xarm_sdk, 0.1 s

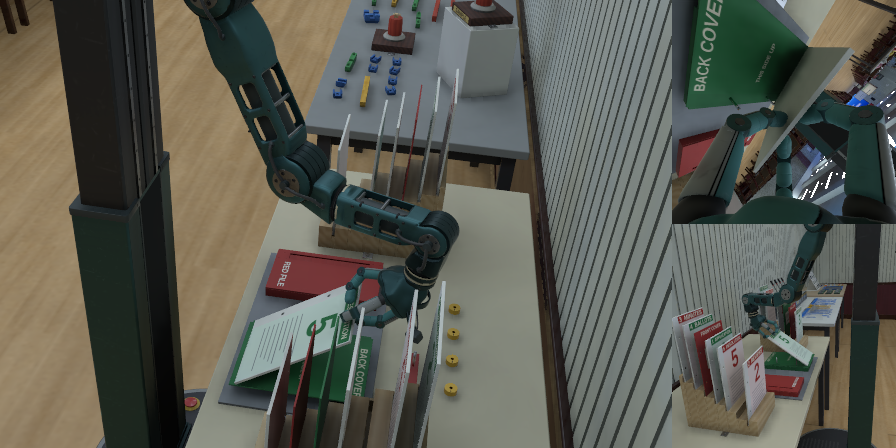R 341 -115 904, -77 0 -63, -63 -1 77, 21, tips 0 -4 147, 23 13 137, -22 13 137. Base. Camera 445 -1264 1900, -10 82 -57, 99 16 6
arm.set_servo_cartesian([340.7, -114.6, 903.8, 129.3, 0.5, -89.4])
arm.set_gripper_position(118)
arm.move_thumb(0.0, -3.7, 146.6)
arm.move_index(22.6, 13.1, 137.5)
arm.move_middle(-22.4, 13.0, 137.5)
base.move(0.0, 0.0, 0.0)

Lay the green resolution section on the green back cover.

arm.set_servo_cartesian([345.6, -115.5, 893.7, 135.5, 0.6, -89.4])
arm.set_gripper_position(122)
arm.move_thumb(0.0, 12.5, 134.3)
arm.move_index(18.8, 11.6, 135.9)
arm.move_middle(-18.6, 11.5, 135.7)
base.move(-0.1, 0.0, 0.0)
